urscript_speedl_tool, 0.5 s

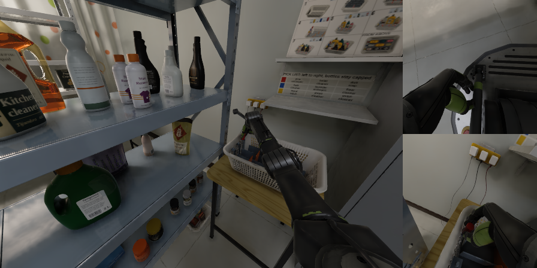R 272 423 761, -19 95 23, 63 -6 77, 12, tips 15 33 124, 24 59 125, 7 62 125, -10 43 56, -22 42 51. L -179 967 -140, 56 82 -4, 73 -52 -44, 17, tips 15 -30 124, 23 -62 125, 6 -63 125, -10 -41 66, -21 -39 60. Base. Head -29 29. Camera 1287, 0 48 88, 100 0 0

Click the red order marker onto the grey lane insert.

speedl(in_tool([0.000, 0.006, -0.006, 0.00, 0.00, 0.00]), a=5) # right
rq_move(254) # right
set_thumb([0.000, 0.000, 0.000]) # right
set_index([0.000, 0.000, 0.000]) # right
set_middle([0.000, 0.000, 0.000]) # right
set_ring([0.000, 0.000, 0.000]) # right
set_little([0.000, 0.000, 0.000]) # right
speedl(in_tool([0.000, 0.000, 0.000, 0.00, 0.00, 0.00]), a=5) # left
rq_move(209) # left
set_thumb([0.000, 0.000, 0.000]) # left
set_index([0.000, 0.000, 0.000]) # left
set_middle([0.000, 0.000, 0.000]) # left
set_ring([0.000, 0.000, 0.000]) # left
set_little([0.000, 0.000, 0.000]) # left
set_base([0.000, 0.000, 0.000])
set_head([0.00, 0.00])
